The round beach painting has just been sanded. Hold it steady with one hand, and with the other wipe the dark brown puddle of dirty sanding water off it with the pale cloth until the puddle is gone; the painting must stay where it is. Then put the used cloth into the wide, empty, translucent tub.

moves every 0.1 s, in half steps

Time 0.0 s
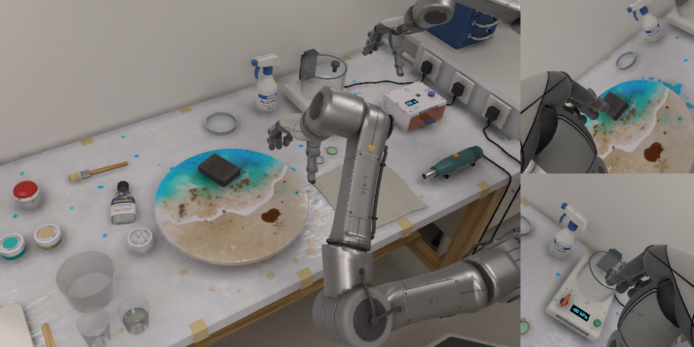C544 R585689555500600500449500586104t509490633i525612635m507613635r489613631e684659541 L525691459500600500552500414104t509510633i525388635m507387635r489387631e544694368

R504498498 L504498498
Le496504506
Le490516512
Le485526520
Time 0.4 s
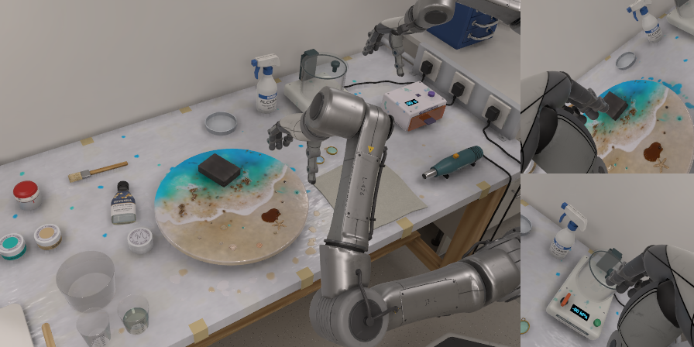C544 R585689554500600500449500586104t509490633i525612635m507613635r489613631e683659541 L525691459500600500551500414104t509510633i525388635m507387635r489387631e543696369

Le483528527
hold
R504498500 Le494508510
hold
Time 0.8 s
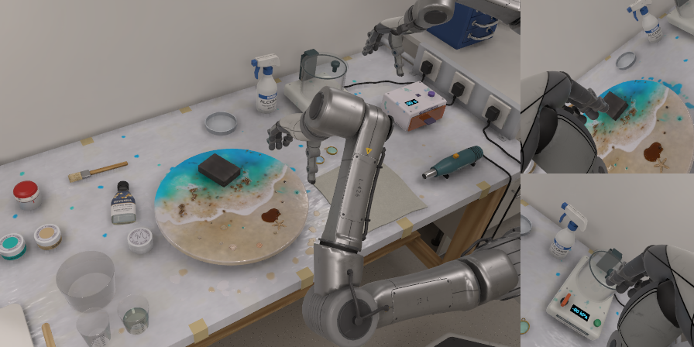C544 R585689555500600500449500586104t509490633i525612635m507613635r489613631e683659541 L525691459500600500552500414104t509510633i525388635m507387635r489387631e541700373

hold
hold
R524512509504492504500 L509508518500504500500
R549528519508482508500 L515518536500508500500
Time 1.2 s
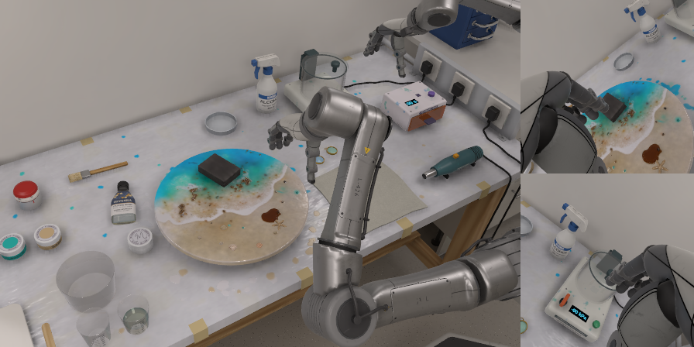C544 R588691556499600502445497583104t509490633i525612635m507613635r489613631e686660543 L526693462501600500550499413104t509510633i525388635m507387635r489387631e541700373

R567538530510476510500 L526526553500512500500
R573542532510472512500 L530532565502516498500
R571542530510472512500 L530540575502518496500e483508541
R565540528510474510500 L530546581502520496500e472534565
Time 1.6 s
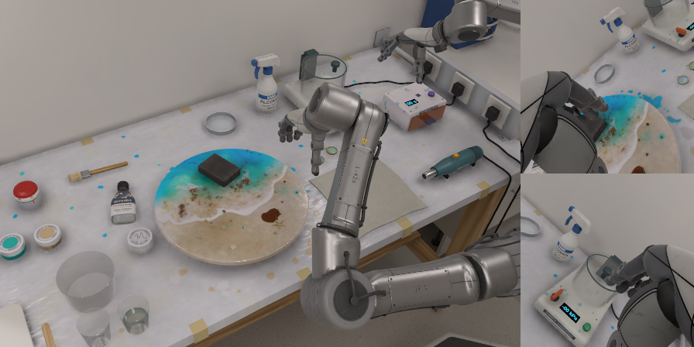C544 R602700563489599510430485570104t509490633i525612635m507613635r489613631e708667555 L532701477502600499539498408104t509510633i525388635m507387635r489387631e539697378

R555534524508478508500 L533550585502522498500
R549528521506482506500 L537550585504522498500
R540522515504486506500 L542548581504520498500
R530516509504490504500 L546548577502520498500
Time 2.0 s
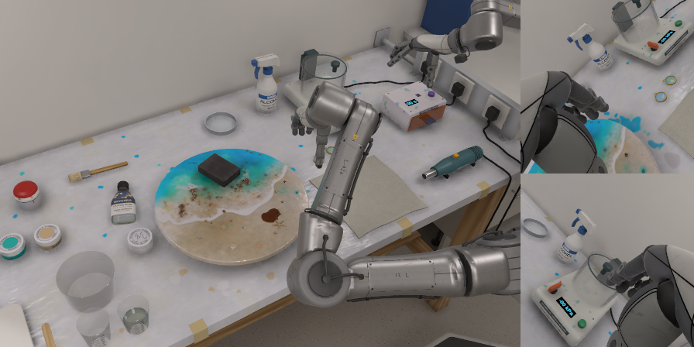C544 R611706568482597514423478559104t509490633i525612635m506613635r489613631e724674561 L539712495504600499524498403104t509510633i525388635m507387635r489387631e533707394

R518508505502494502500 L552550572502520498500
L558554566502520498500
L566554558502520496500
L572552550502520496500
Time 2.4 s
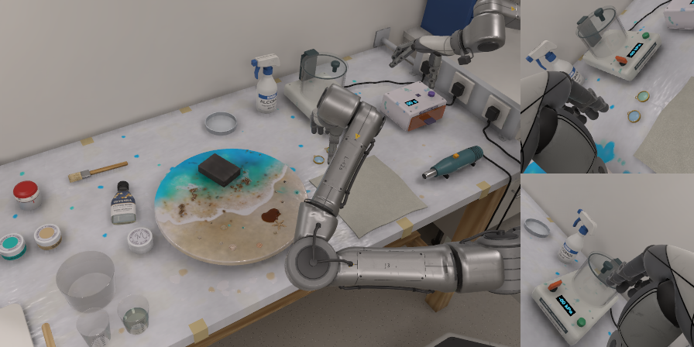C544 R612707568482597514422477558104t509490633i525612635m506613635r489613631e727675561 L552724510506600499509498400104t509510633i525388635m507387635r489387631e532717409

L579552536502522498500
L587550521502522498500
L588552511502520496500
L586552505502520496500
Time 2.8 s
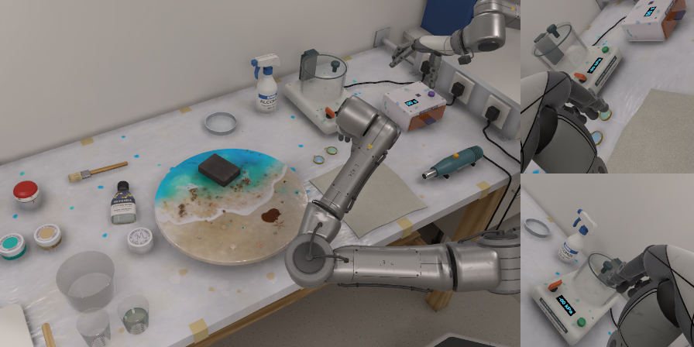C544 R612707568482597514422477558104t509490633i525612635m506613635r489613631e727675561 L570736515508600498492499400104t509510633i525388635m507387635r489387631e533726417

L576556502502518496500
L564558500500516498500
L548554501500514498500
L534552501500514498500
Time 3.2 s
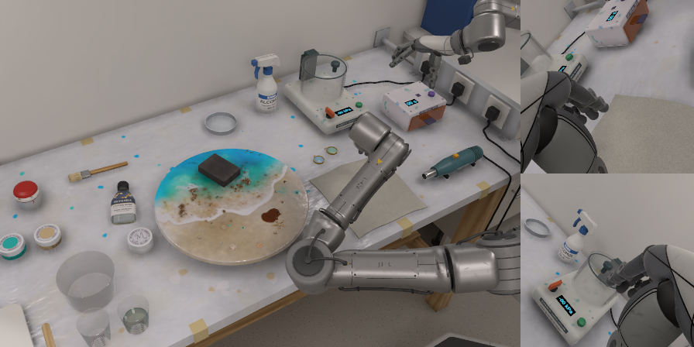C544 R612707568482597514422477558104t509490633i525612635m506613635r489613631e727675561 L582749515509600498481500402104t509510633i525388635m507387635r489387631e535735421

L520546499502512498500
L510538498500508498500
L504520498
hold
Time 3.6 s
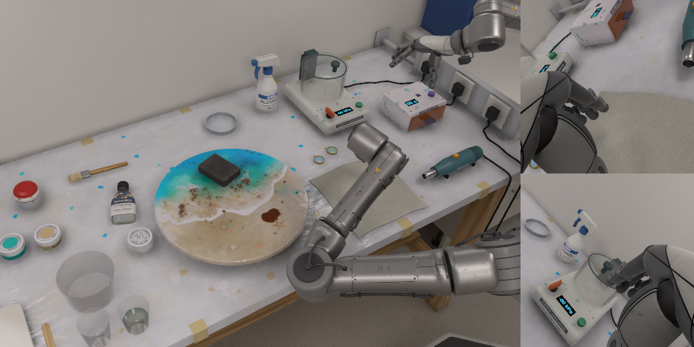C544 R612707568482597514422477558104t509490633i525612635m506613635r489613631e727675561 L584756515510599497476500403104t509510633i525388635m507387635r489387631e536740420

hold
hold
hold
hold
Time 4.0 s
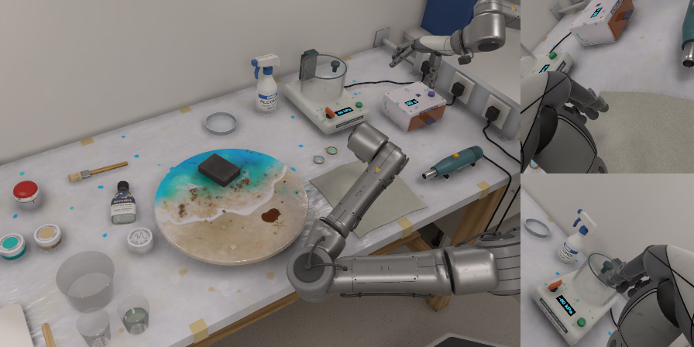C544 R612707568482597514422477558104t509490633i525612635m506613635r489613631e727675561 L584755515510599497476500403104t509510633i525388635m507387635r489387631e536740420

R504496498 L504496498
hold
hold
hold
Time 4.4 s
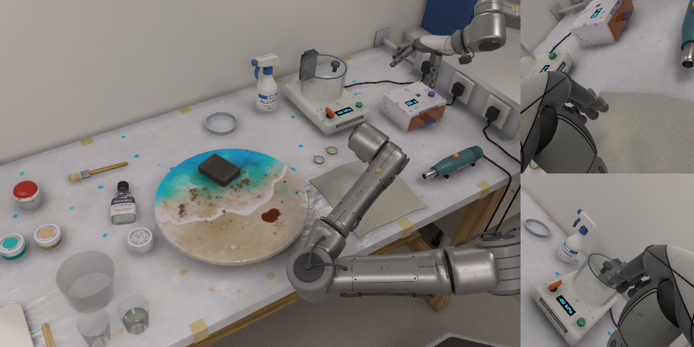C544 R612707568482597514422477558104t509490633i525612635m506613635r489613631e727675561 L584755515510599497476500403104t509510633i525388635m507387635r489387631e536740420

L500518498
L498538498
L498546498
L500544498
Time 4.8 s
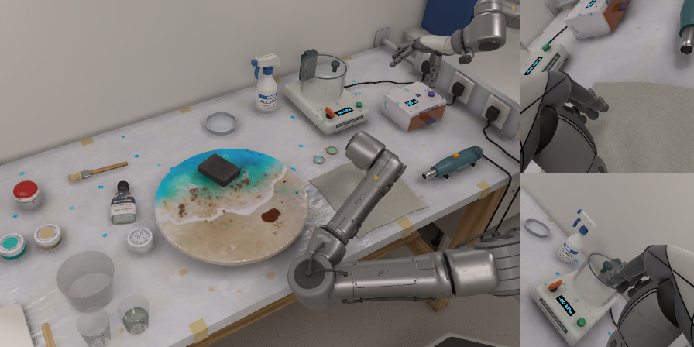C544 R612707568482597514422477558104t509490633i525612635m506613635r489613631e727675561 L584763515510599497476500403104t509510633i525388635m507387635r489387631e537744417

L502534498
L502524498
hold
L502502498
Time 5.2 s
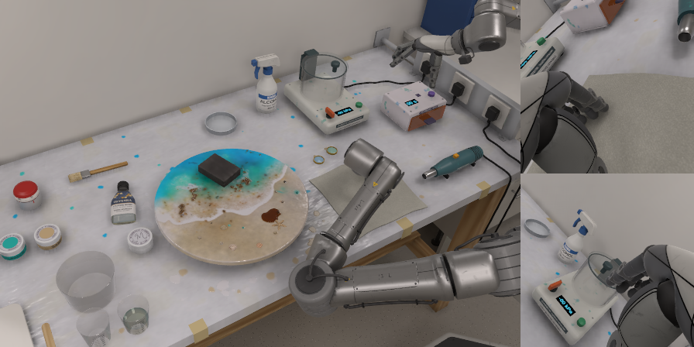C544 R613706568482597514422477558104t509490633i525612635m506613635r489613631e727675561 L584767515510599498476500403104t509510633i525388635m507387635r489387631e538747416

hold
hold
L502504500t500498500i500502500m500503500r500502500
Lt501495501i500505501m500506501r500505500
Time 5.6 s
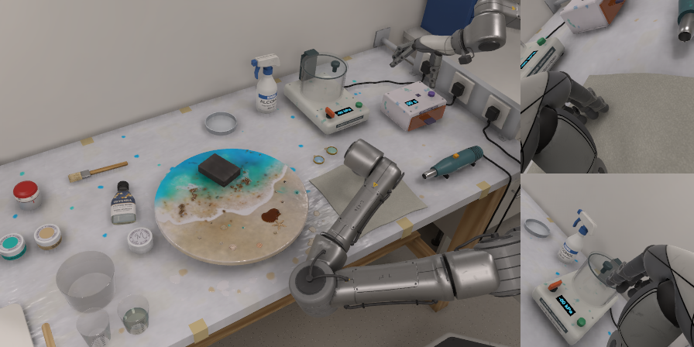C544 R613707568482597514422477558104t509490633i525612635m506613635r489613631e727675561 L584768515510599498476501403104t509509633i525389635m507388635r489388631e538747415

Lt501492501i500508501m500509501r500508500
Lt502489501i500510500m500512501r500510500
Lt502488500i500511499m500513500r500511500
Lt502489500i500510499m499513500r500511500
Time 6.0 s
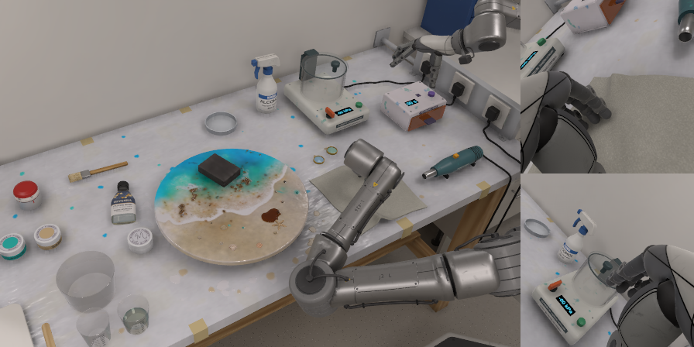C544 R613707568482597514422477558104t509490633i525612635m506613635r489613631e727675561 L584768515510599498476501403083t511499634i525402635m507397635r489400631e538747416

Lt502489500i500510500m499512500r500511500
Lt502489501i500510501m499513501r500511500
Lt502487501i500511501m500512501r500511500
Lt502489500i500511500m500512500r500511500
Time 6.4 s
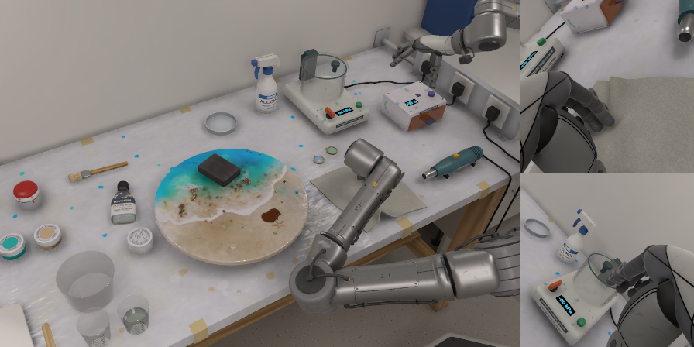C544 R613707568482597514422477558104t509490633i525612635m506613635r489613631e727675561 L584767515510600498476500403059t512488634i525414636m507411635r489414631e538747416

Lt502491500i500511500m500512500r500511500
Lt501491500i500506500m500512501r500505500
Lt502490500i500506500m500506501r500505500
Lt502491500m500504501
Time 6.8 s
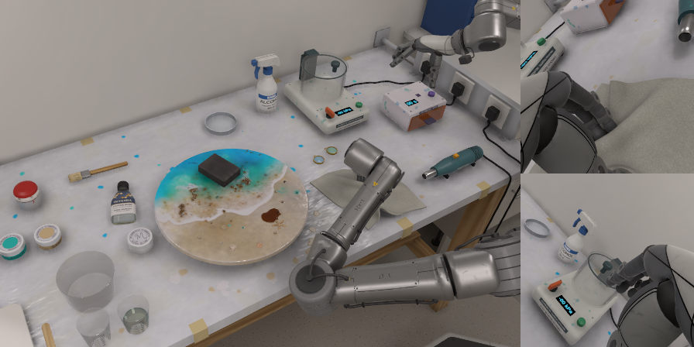C544 R613707568482597514422477558104t509490633i525612635m506613635r489613631e727675561 L584767515510599498476500403040t514479634i525423636m507422635r489423631e538747416

Lt501496500m500504500
Li500502500m500501500r500502500
Lt501485497i499510498m500505499r500505500
Lt503471491i498517495m500508497r500506500
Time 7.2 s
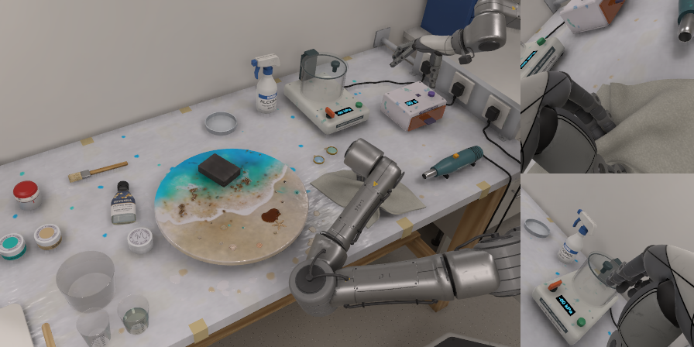C544 R613707568482597514422477558104t509490633i525612635m506613635r489613631e727675561 L584767515510599498476500403026t515470633i524430635m507425634r489427631e538747416

Lt504462485i498522492m499512496r500506500
Lt503472488i499517494m499510498r500505500
Lt501480491i499514495m500508499r500504500
Lt501480491i498516495m500506499r500504500
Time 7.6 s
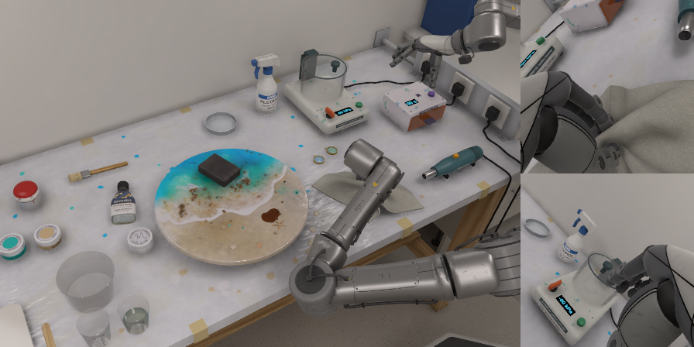C544 R613707568482597514422477558104t509490633i525612635m506613635r489613631e727675561 L584768515510599498476500403002t518454629i525436633m506435633r489433631e538747416

L502498498t501479491i497518494m500507499r500505500
Lt502478489i497519493m500507498r500505500
L502498498t502477489i497520492m500508498r500505500
Lt502476488i498521492m500509497r500504500
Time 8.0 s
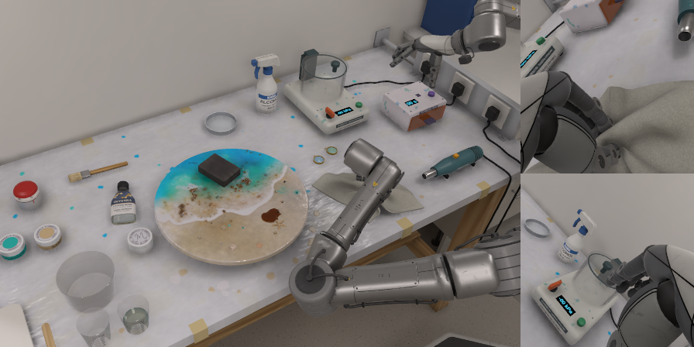C544 R612707568482597514422477558104t509490633i525612635m506613635r489613631e727675561 L584768515510599497476500403000t518454630i523437634m507437633r489439631e538747416

L502498498t502475488
Lt502474487i497522491m499509497r500502500
Lt503473486m499510496r500503500
Lt503473486i495521491
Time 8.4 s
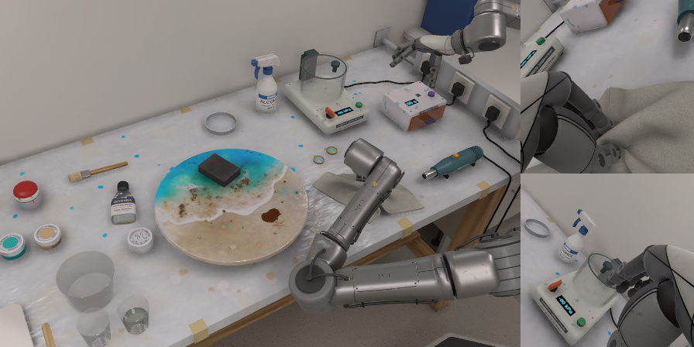C544 R612707568482597514422477558104t509490633i525612635m506613635r489613631e727675561 L584767515510599497476500403000t518454631i522438635m506439634r489442631e538747416

L502498498t503472486i498523490
L500490500t503472486m500509496
L498480502t503472485r500501500e498496508
L496470502t503471485m500510496r500502500e498494512
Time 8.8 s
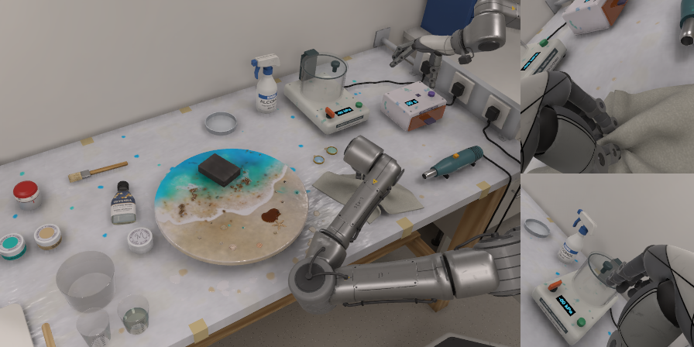C544 R612707568482597514422477558104t509490633i525612635m506613635r489613631e727675561 L583765515510599497476500403000t518454631i527441635m507439634r489443631e538746416

L496464502t503471485e496486514
L492454504t503470485m499511496e492474514
R502498498 L488446504t503470484m499511495r500501500
R488506490500498502500 L482440503500496502500t503470484i493521490r500501500
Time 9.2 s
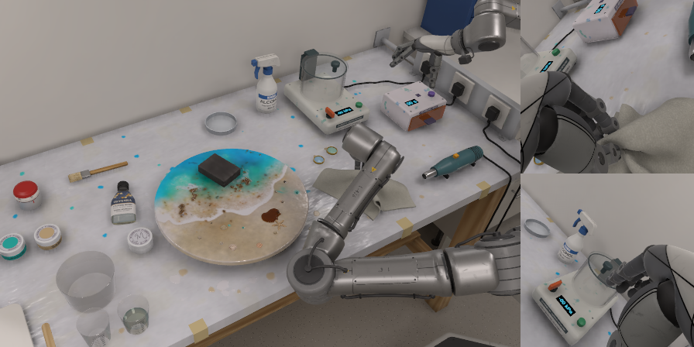C544 R612707568481597514422477558104t509490633i525612635m506613635r489613631e727675561 L581755516510599497476500403000t518454632i528441635m507439635r489445632e536741419

R471514481500496502500 L476436501500494502500t503470484i493522490r500502500
R453522473502492502500 L468436499500494502500t503470484
R441528468502490504500 L462436497502494502500t503469484m499512495
R431534464502490504500 L456440493500494502500t504469484
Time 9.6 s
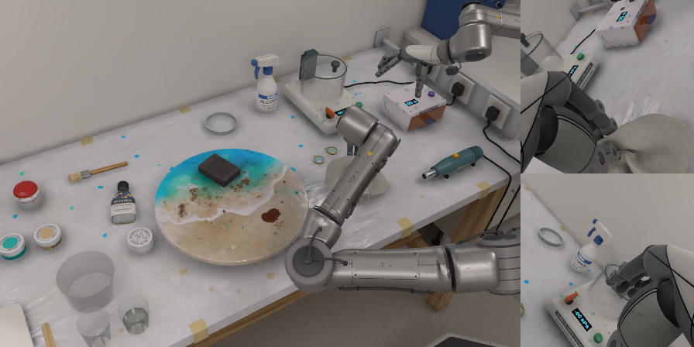C544 R600712562479597513419475553104t509490633i525612635m506613635r489613631e719677562 L573741516508600498481500402000t518454632i526441636m507439635r489446632e534732419

R425536460502488506500 L454444491500494504500t504469484
R423538456502488506500 L450452489500494504500t504468483i494524489r500501500
R423538456502488506500 L446458486500494502500t504468483m499512494
R421538458502488506500 L443462482500494502500t504468483i494524489
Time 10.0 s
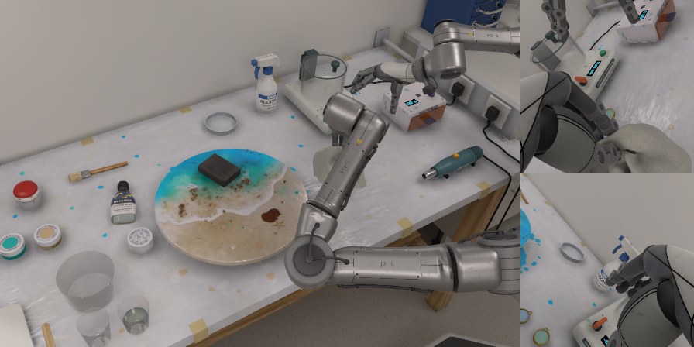C544 R583721553475596512415472545104t509490633i525612635m506613635r489613631e703682560 L561731513507600499485500401000t518455632i527441636m506440635r489447632e533724415

R421540458502488506500 L439466478502494504500t504467483m500513494
R423538458502488506500 L441470474500494504500t504467483m500512494r500501500
R423538456504488506500 L443474470500492504500t504467482
R425540456504488508500 L443476466500492504500t504467482i494525488m499513494r500502500
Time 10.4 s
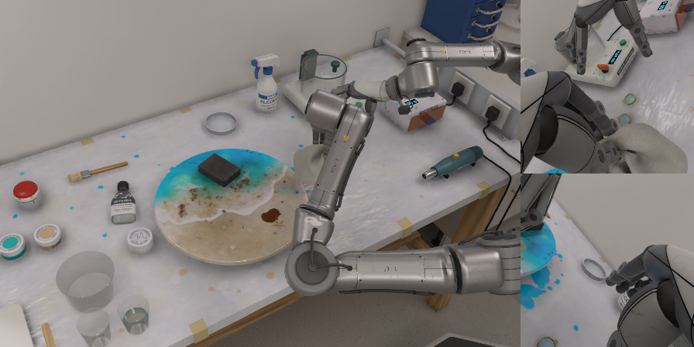C544 R565730543471595512412469536104t509490633i525612635m507613635r489613631e687688556 L547726507504600500491500400000t518454633i526441636m506440636r489447632e532719408

R425540454502488508500 L443482462500494504500t504467482
R427542454502488506500 L447486458500494502500t504467482
R429542452502488506500 L449488456500494502500t504466482
R430544448502488508500 L449492452500494504500t504466482
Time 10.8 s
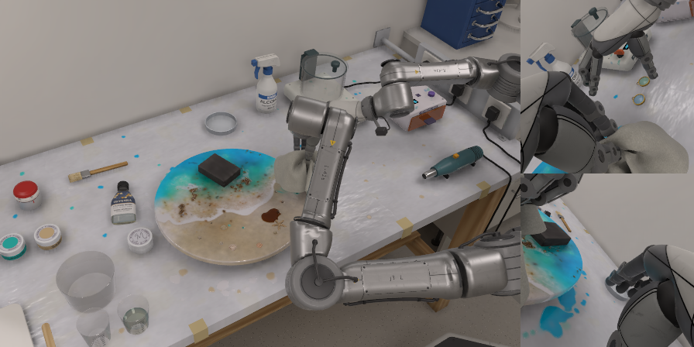C544 R548739532467594510410465528104t509490633i525612635m506613635r489613631e672695549 L534723498503600500495500400000t518455633i526441636m507440636r489448632e533715398

R434546446502488508500 L450496449500494504500t504466482
R442546448502492504500 L452500449500494504500t504466482
R449546452 L452504447498494504500t504466482
R459546457 L454516449498494502500t504466481
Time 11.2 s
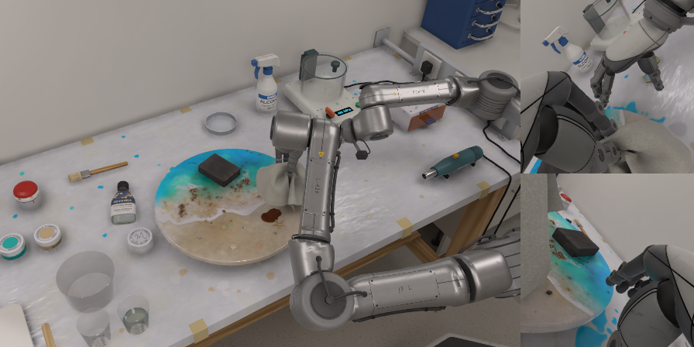C544 R535750521465593509410464523104t509490633i525612635m507613635r489613631e660702539 L523724486501600500499500400000t518454633i526441636m507440636r489448632e535712386

R469546467500500504500 L459528455500494502500t504466481i494526488m499514493e511510460
R479542479 L465538463t504466481
R488538486 L473548471t504466481
R496530492 L483550478t504466481
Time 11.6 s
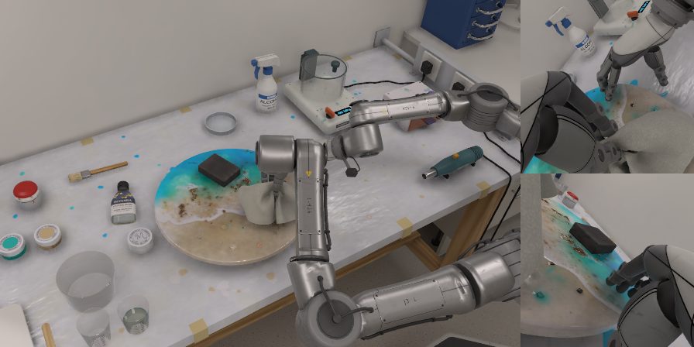C544 R530759517464593509410463523104t509490633i525612635m507613635r489613631e654708533 L515734479500600500501500400000t518455633i526441637m507440636r489449632e538715377

R500522494 L492552486t504466481
R502510496 L498548492t504465481
R502508498 L500544496t504465481
Rm501497501 L500538498t504465481
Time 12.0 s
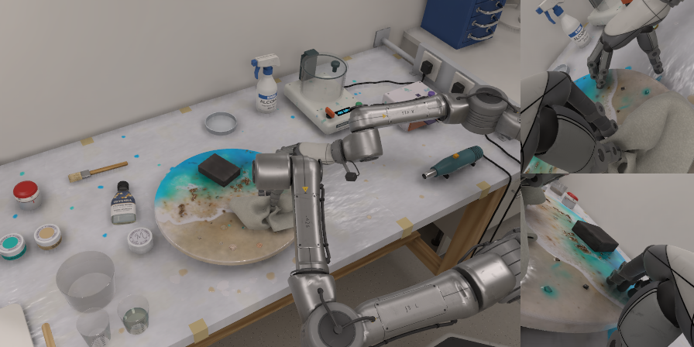C544 R530761516462592509411461523104t509490633i525613635m506615635r489613631e654710533 L514744477500600500501500400000t518455633i526441637m507440636r489449632e539720374

L500532500t504465481
Rm501496501 L502526500t504465481
Ri501498501 L502520500t504465481
L502512498t504465481
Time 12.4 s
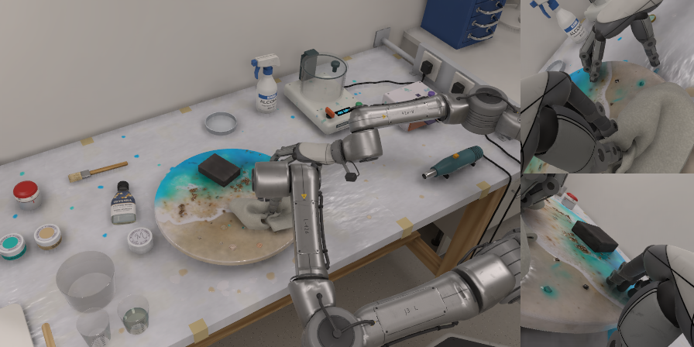C544 R529761516462592509411461523104t509490633i525613635m506615635r489613631e654710533 L514749478500600500501500400000t518455633i526441637m507440636r489449632e540724373

Rm501495502 Lt504465481
R504506498 Lt504465481
Rm501495502 Lt504465481
Rm501494501 Lt504465481
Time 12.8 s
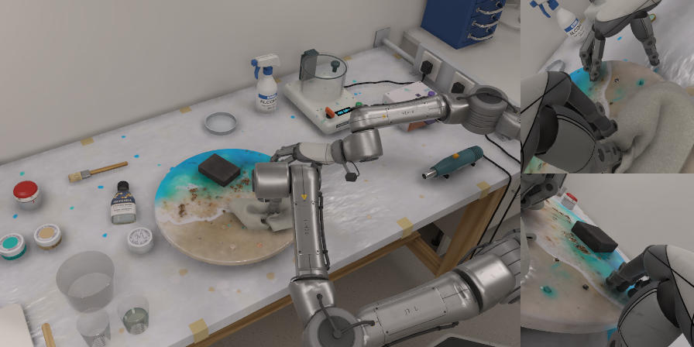C544 R530760517462592509411460523104t509490633i525612635m507615635r489613631e654710533 L514749477500600500501500400000t518455633i526441637m507440636r489449632e540724373

Lt504465481
Lt504465481
Rm500493501 L508502504t504465481
Ri500499500 L516502512t504465481
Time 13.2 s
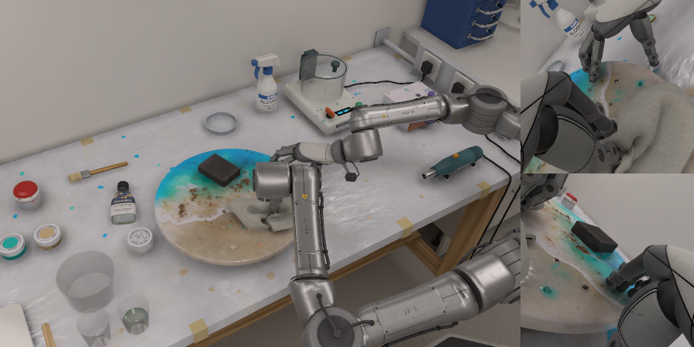C544 R529760517462592510411460523104t509490633i525612635m506614635r489613631e654710533 L515750478500600500501500400000t518455633i526441637m507440636r489449632e540724373

L514502514t504465481
L498500510t504465481
Rm501493502 L484502502t504465481
Ri500501500m501492502 L476502493t504465481
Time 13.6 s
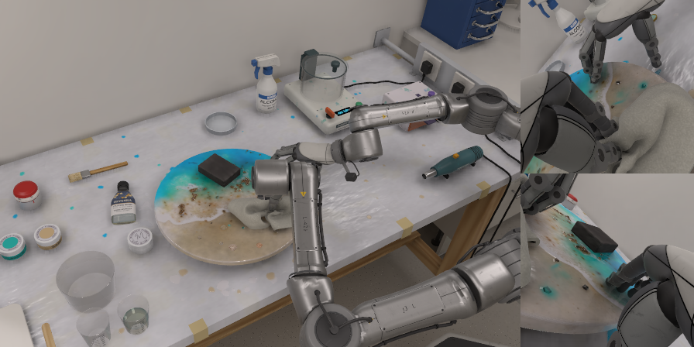C544 R529760517461592509411460523104t509490633i525611635m506614635r489613631e654710533 L513750480500600500501500400000t518455633i526441637m507440636r489449632e539724375

L475500483t504465481
L481500475t504465481
L493502472t504465481
Rm500491501 L509502474t504465481
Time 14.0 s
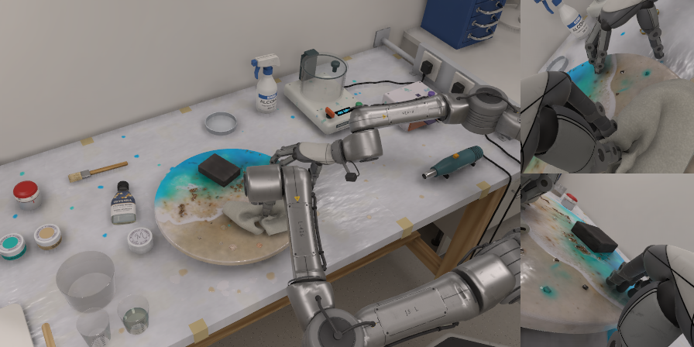C544 R529760517461592510411460523104t509490633i525613635m507614635r489613631e654710533 L510750475500600501501501400000t518455633i526441637m507440636r489449632e540724372

L526502483t504465481
L538502497t504465481
Ri501500500 L542502513t504465481
Rm501491501 L541500525t504465481
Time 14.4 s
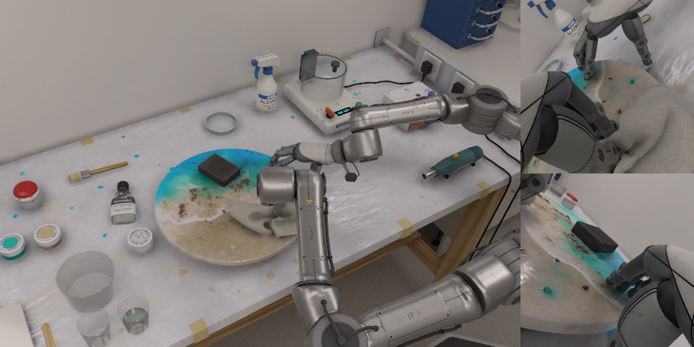C544 R529760516462592510411460523104t509490633i525612635m506614635r489613631e654710533 L518750475500600500501500400000t518455633i526441637m507440636r489449632e541723369

Rm501490501 L531502533t504465481
L513502538t504465481
L491502532t504465481
L469502521t504465481
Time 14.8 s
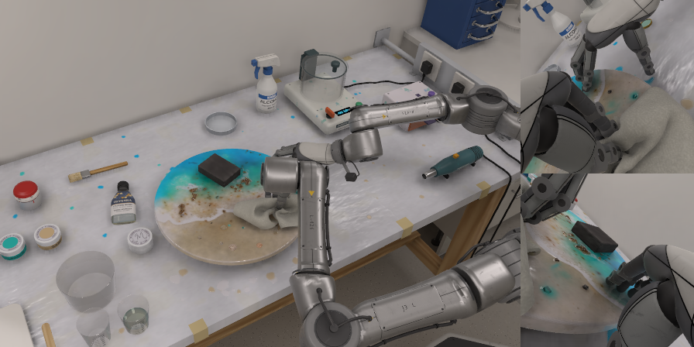C544 R529760517462592509411460523104t509490633i525612635m507614635r489613631e654710533 L518750482500600500501500400000t518455633i526441637m507440636r489449632e539724376

L454502501t504465481
Rm501489502 L445502480t504465481
L451502463t504465481
Rm500489502 L467502451t504465481
